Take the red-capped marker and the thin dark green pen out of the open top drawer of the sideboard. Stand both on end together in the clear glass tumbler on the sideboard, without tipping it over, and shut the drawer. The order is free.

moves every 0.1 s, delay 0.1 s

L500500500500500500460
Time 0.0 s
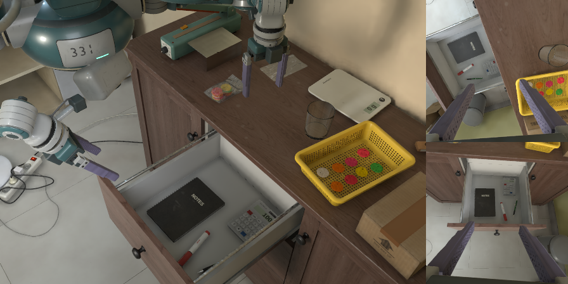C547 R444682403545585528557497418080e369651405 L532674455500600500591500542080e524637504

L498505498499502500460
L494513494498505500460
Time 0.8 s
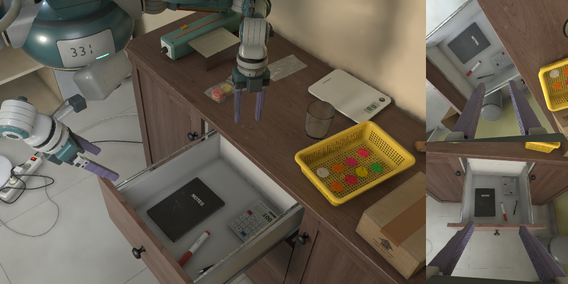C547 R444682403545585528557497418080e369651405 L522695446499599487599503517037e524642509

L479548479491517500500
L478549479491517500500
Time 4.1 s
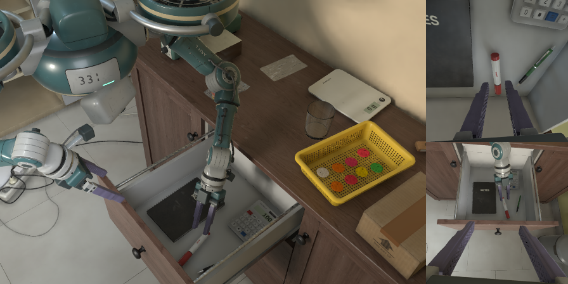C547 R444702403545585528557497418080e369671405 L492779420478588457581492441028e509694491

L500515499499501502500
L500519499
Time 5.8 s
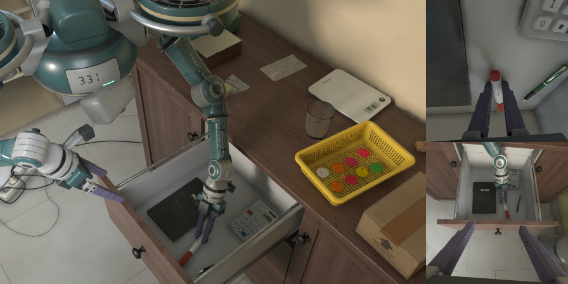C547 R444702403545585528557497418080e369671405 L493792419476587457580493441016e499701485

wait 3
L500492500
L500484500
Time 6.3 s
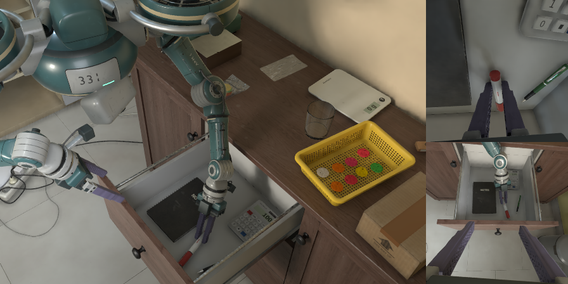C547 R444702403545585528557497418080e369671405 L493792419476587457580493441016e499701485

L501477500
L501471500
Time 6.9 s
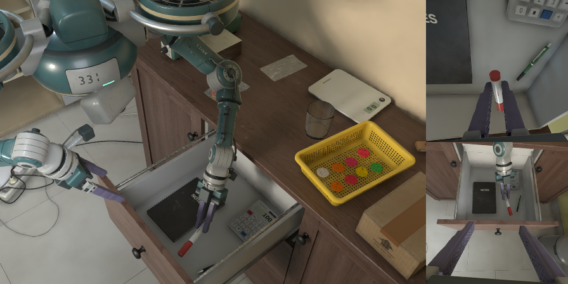C547 R444702403545585528557497418080e369671405 L494774419476587457580492441016e511692492

L516449496504507493500
L521451494505509489500
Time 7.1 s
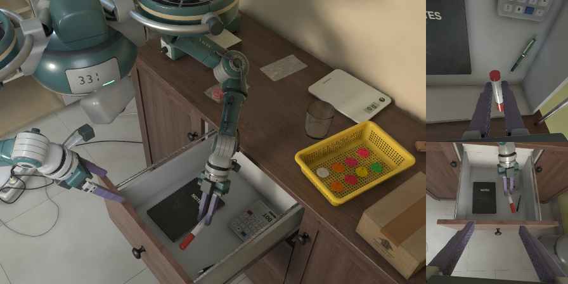C547 R444702403545585528557497418080e369671405 L496763419477588458579491439016e515686493

L527453491506511486500
R500500500 L532457490506511486500
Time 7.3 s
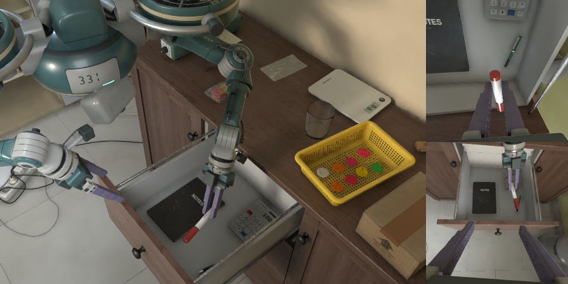C547 R444702403545585528557497418080e369671405 L500753418482591462574487434016e518680492

L538461487506511486500
L542466486506511486500
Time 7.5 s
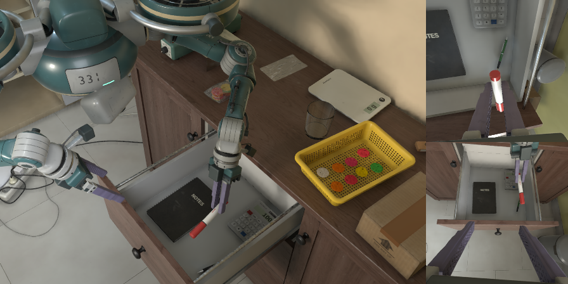C547 R444702403545585528557497418080e369671405 L507744416488594468567483427016e519676489

L545470485507511485500
L548473486507511485500
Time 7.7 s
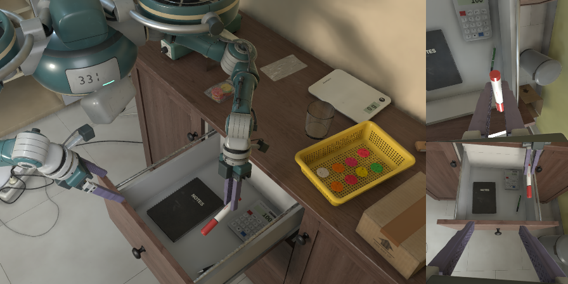C547 R444702403545585528557497418080e369671405 L515736413495596472559480421016e518672484

L548473490506511485500
L548471495506511485500
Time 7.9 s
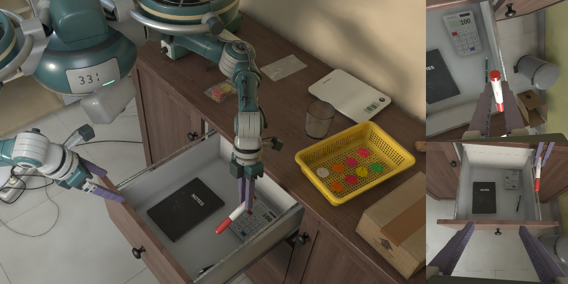C547 R444702403545585528557497418080e369671405 L525730410503597477550479416016e517669478

L547468504506511484500
L544466513506511485500
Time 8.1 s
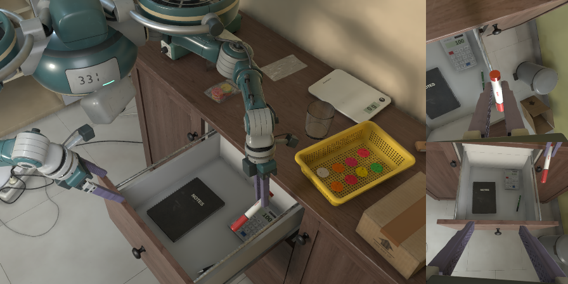C547 R444702403545585528557497418080e369671405 L535724408512597481540478411016e515665474

L539465523506511485500
L532466531506511485500e515483527
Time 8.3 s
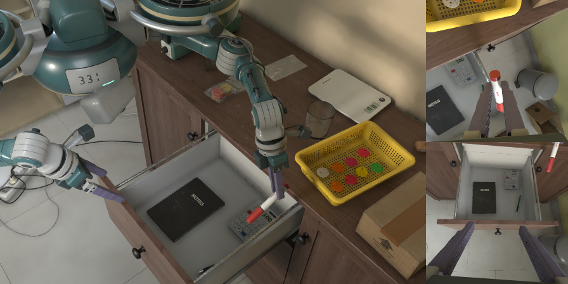C547 R444702403545585528557497418080e369671405 L544717410521596484531478407016e515661473

L523468539506511485500
L515471544507511486500
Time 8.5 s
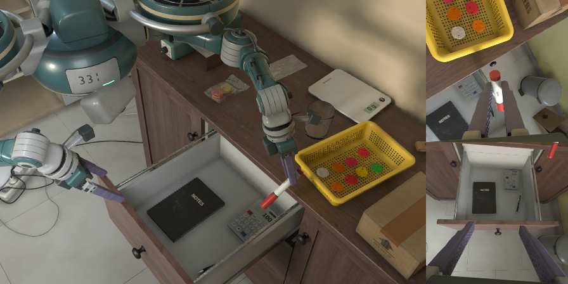C547 R444702403545585528557497418080e369671405 L551710417530594485520479404016e518658479

L511474546507511486500
L511475548507511486500
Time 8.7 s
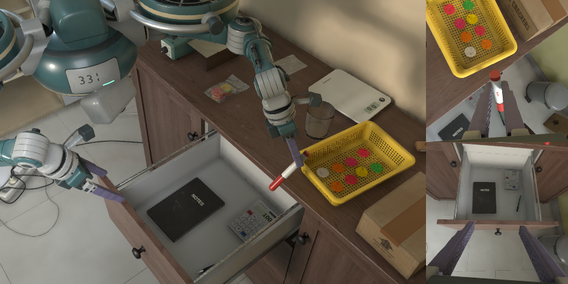C547 R444702403545585528557497418080e369671405 L555703426539591486511481402016e522656488

L515479547507511486500
L520482545507511486500
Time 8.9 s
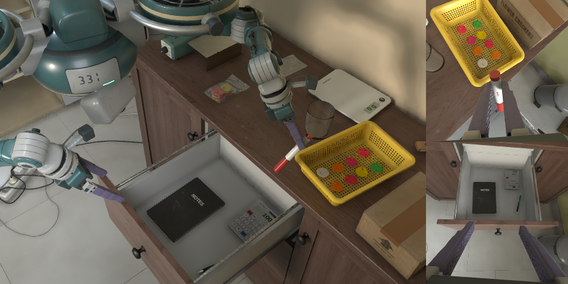C547 R444702403545585528557497418080e369671405 L557698435547587487500485401016e524654498

L526485545507511486500
L531485546506511486500
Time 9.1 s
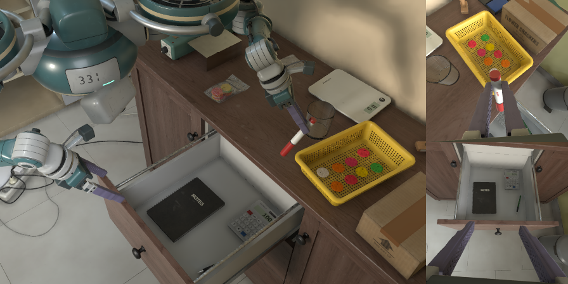C547 R444702403545585528557497418080e369671405 L561694445555582487491490401016e524654507

L531485546506510487500
L529485545506510487500
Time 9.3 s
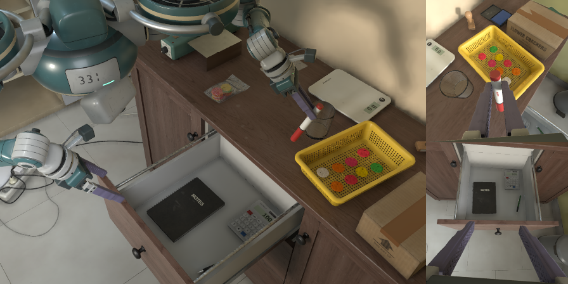C547 R444702403545585528557497418080e369671405 L568691454562577485482496402016e523655517

L525487539506509488500
L522488534505508489500
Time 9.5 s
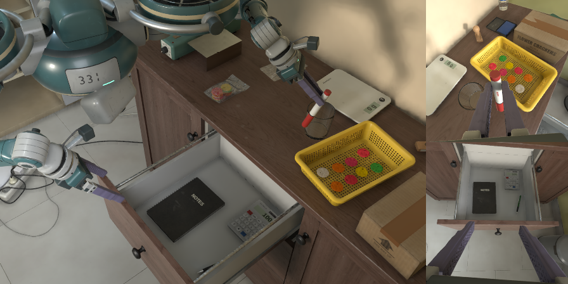C547 R444702403545585528557497418080e369671405 L574688464568572484475502403016e520655526

L518491524504507491500
L513495515503505493500
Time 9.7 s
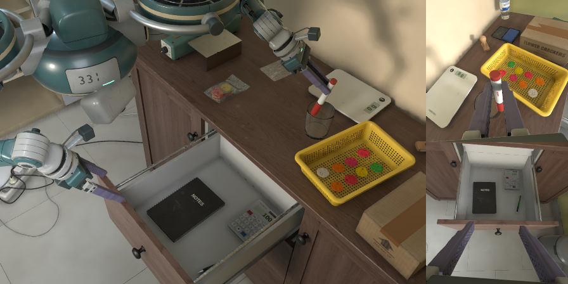C547 R444702403545585528557497418080e369671405 L579685471572567482470508405016e517655533

L507498507
hold
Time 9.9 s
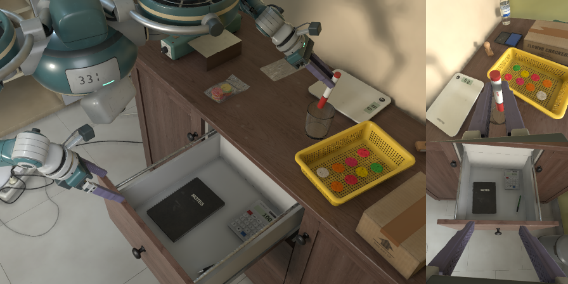C547 R444702403545585528557497418080e369671405 L582684475575563481466512407016e515655537

hold
L500500500
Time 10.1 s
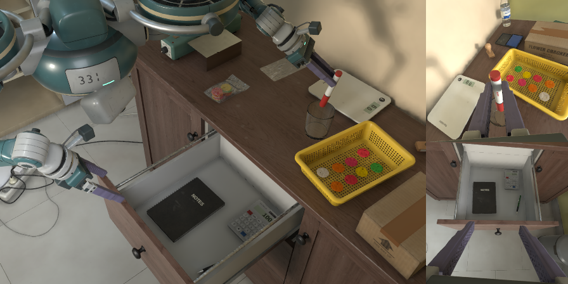C547 R444702403545585528557497418080e369671405 L582684475576563481466512407016e515655537

hold
L500504500
L501513499e500504501
L501522498
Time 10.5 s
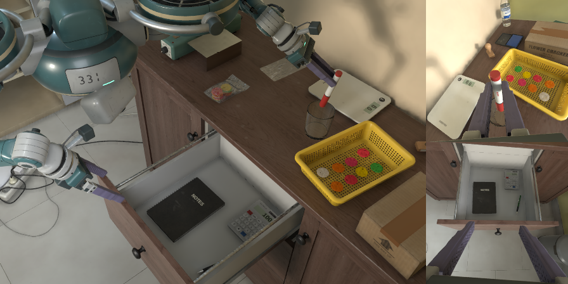C547 R444702403545585528557497418080e369671405 L582684475576563481466512407016e515655537

L501528498
L500529498
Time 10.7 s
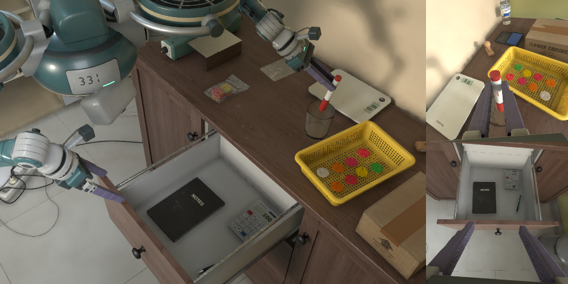C547 R444702403545585528557497418080e369672405 L583689475576563481466512407016e515656537

L500528498
L500524498
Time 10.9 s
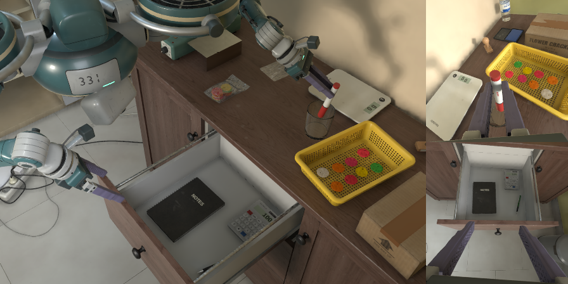C547 R444702403545585528557497418080e369671405 L583695474576563481466512407016e515656537

L501521498
L501519499
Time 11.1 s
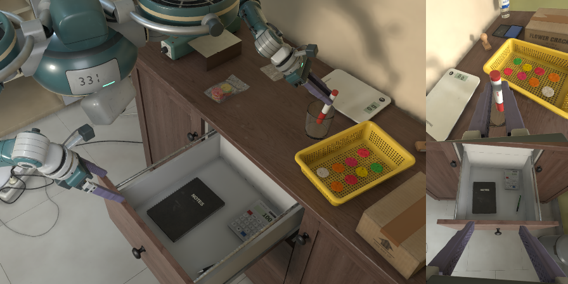C547 R444702403545585528557497418080e369671405 L583700474576562481466512407016e515656536

L500517499
L500514499
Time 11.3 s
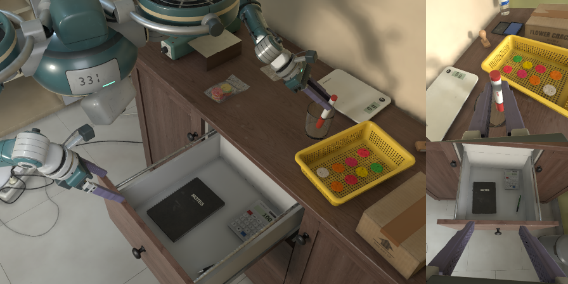C547 R444702403545585528557497418080e369671405 L583704474576563481466512407016e516657535

L500512499
L500508499
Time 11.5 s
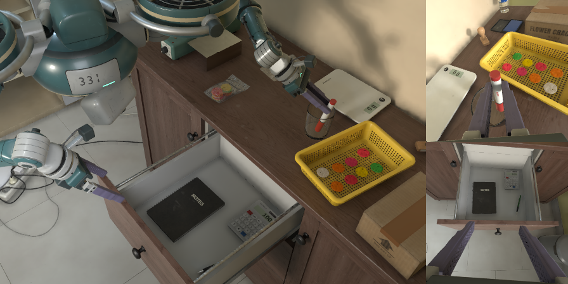C547 R444702403545585528557497418080e369671405 L583707473576563481466512407016e516657534

L500504500
L500503500500500500517
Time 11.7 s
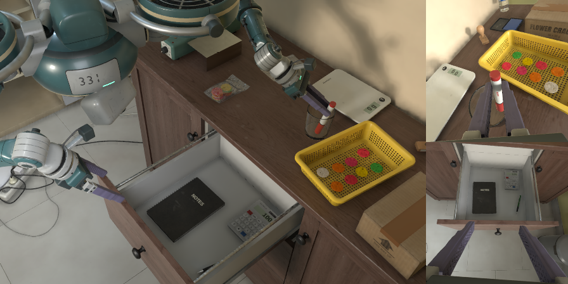C547 R444702403545585528557497418080e369671405 L583709473576562481466512407016e516657534

hold
hold
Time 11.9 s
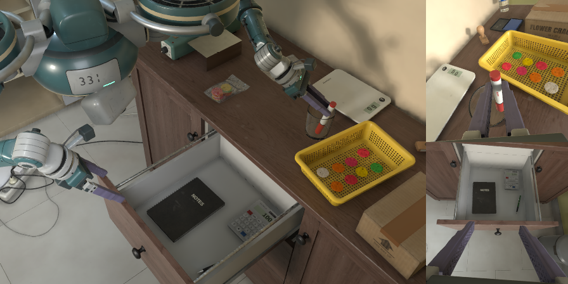C547 R444702403545585528557497418080e369671405 L583709473576562481466512407016e516657534

hold
hold
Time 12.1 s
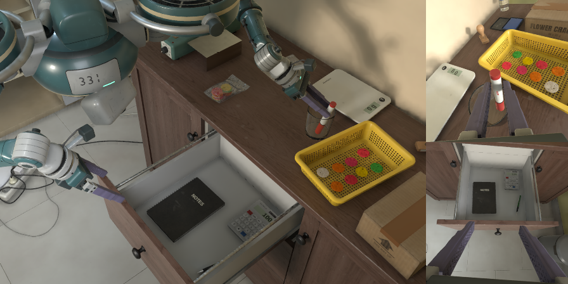C547 R444702403545585528557497418080e369671405 L583710473576563481466512407025e516657534

L500499500
hold
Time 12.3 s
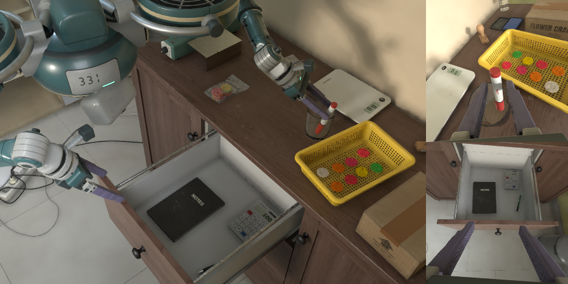C547 R444702403545585528557497418080e369671405 L583710473576562481466512407033e516657534

hold
hold
L493495500
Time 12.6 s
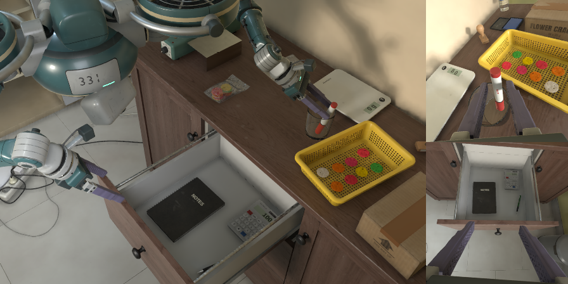C547 R444702403545585528557497418080e369671405 L583710473576562481466512407033e516657534

L484490500
L474490497499498502500
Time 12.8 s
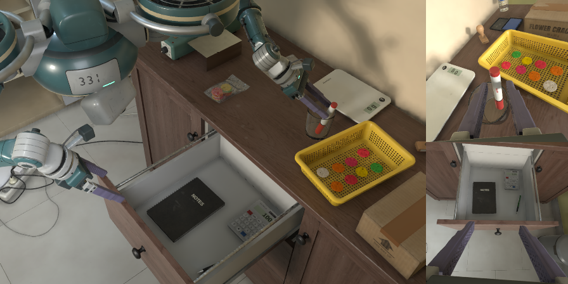C547 R444702403545585528557497418080e369671405 L581708473576562481466512407033e516657534

L467493491499496505500
L462500481499493509500
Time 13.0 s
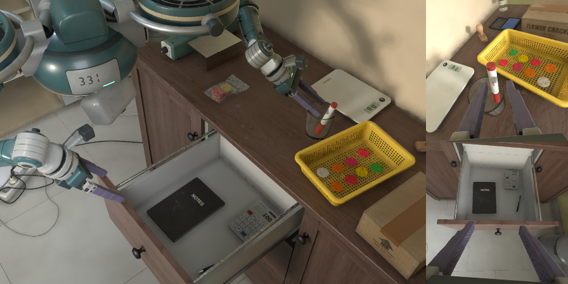C547 R444702403545585528557497418080e369671405 L575706472575564481468511406033e515656536

L458507474498490512535
L457514469498488514500
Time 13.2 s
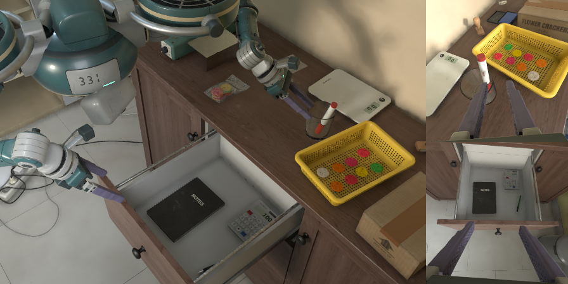C547 R444702403545585528557497418080e369671405 L567707468571569485472508404033e517657533

L458518467498488514500e518502454
L460521465498488515500e514500450
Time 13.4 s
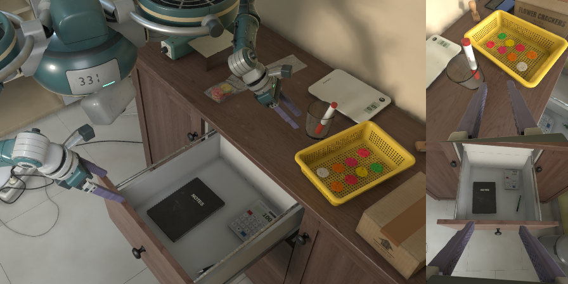C547 R444702403545585528557497418080e369671405 L558710462565575490480504402040e520658526

L462522464498488515500e510499451
L463524464498488514500
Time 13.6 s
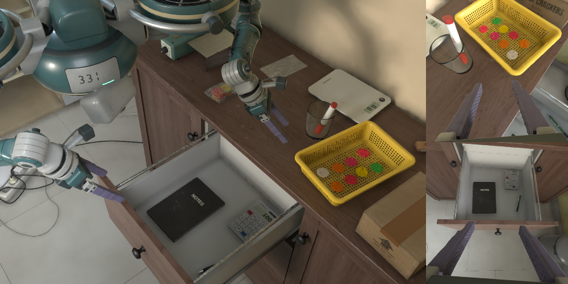C547 R444702403545585528557497418080e369671405 L550714454557582494489501401058e523658515

L464524464497488514500
L465526463497488515500
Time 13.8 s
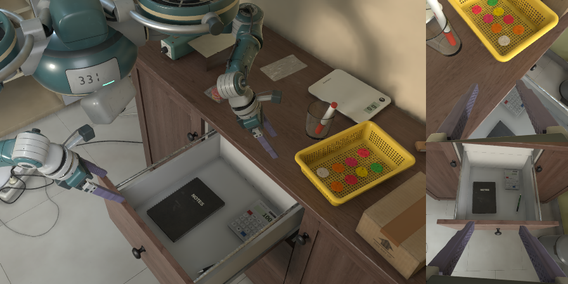C547 R444702403545585528557497418080e369671405 L542719447550587498497499400068e524658504

L466526462497488515500
L468526461497488514500
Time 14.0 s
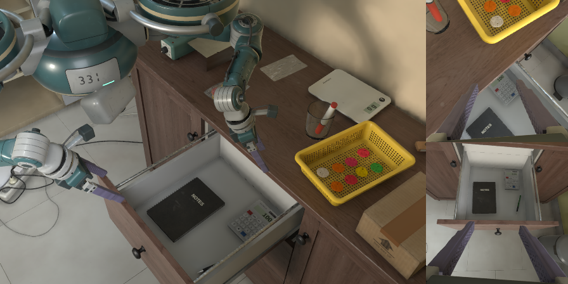C547 R444702403545585528557497418080e369671405 L535725439540592500507497400068e523660495

L469527461497488514500
L469528460497488514500
